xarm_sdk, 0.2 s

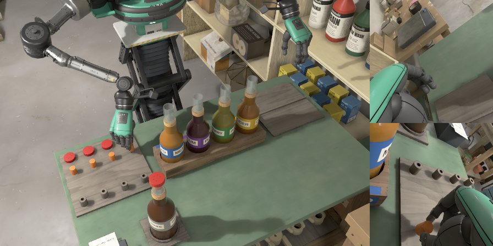R 480 -282 51, -1 -1 -100, 86 -51 0, 7, tips 15 30 124, 16 61 125, 7 44 69, -10 41 61, -21 40 55. L 521 341 257, 0 -1 -100, -100 -7 0, 53, tips 15 -13 124, 24 -80 126, 7 -81 125, -10 -40 66, -22 -40 59. Base. Camera 1367 -437 1043, -65 27 -71, 41 91 -3
right.set_servo_cartesian([479.6, -282.1, 51.0, -179.7, 0.6, 59.1])
right.set_gripper_position(66)
right.move_thumb(15.4, 30.1, 124.1)
right.move_index(15.7, 61.3, 125.4)
right.move_middle(6.5, 43.8, 68.8)
right.move_ring(-9.6, 40.9, 61.0)
right.move_little(-21.3, 40.1, 55.4)
left.set_servo_cartesian([521.0, 341.4, 256.9, -180.0, -0.5, -86.1])
left.set_gripper_position(467)
left.move_thumb(15.3, -12.7, 124.5)
left.move_index(23.6, -80.4, 125.6)
left.move_middle(6.6, -80.6, 125.4)
left.move_ring(-9.7, -40.2, 66.1)
left.move_little(-21.8, -39.6, 59.2)
base.move(0.0, 0.0, 0.0)

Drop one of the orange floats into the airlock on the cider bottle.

right.set_servo_cartesian([477.3, -269.2, 80.7, -179.7, 0.6, 61.1])
right.set_gripper_position(0)
right.move_thumb(15.3, 33.6, 123.6)
right.move_index(15.6, 57.5, 124.8)
right.move_middle(6.5, 43.7, 68.6)
right.move_ring(-9.7, 41.0, 60.8)
right.move_little(-21.0, 40.2, 55.5)
left.set_servo_cartesian([520.9, 341.5, 256.9, -180.0, -0.5, -86.1])
left.set_gripper_position(466)
left.move_thumb(15.2, -12.8, 124.5)
left.move_index(23.5, -80.7, 125.6)
left.move_middle(6.7, -80.8, 125.5)
left.move_ring(-9.8, -39.9, 65.6)
left.move_little(-21.7, -39.6, 59.2)
